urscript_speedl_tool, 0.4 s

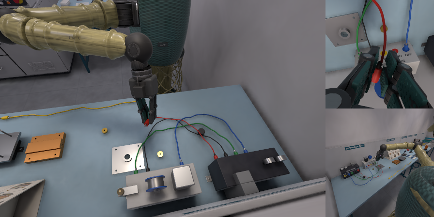R -35 465 286, 13 88 -47, 95 -25 -21, 14. Base. Camera 692, 3 82 57, 100 -3 0

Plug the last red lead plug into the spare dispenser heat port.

speedl(in_tool([0.039, 0.122, 0.221, 0.20, 0.64, -0.85]), a=5)
rq_move(255)
set_base([0.000, 0.000, 0.000])
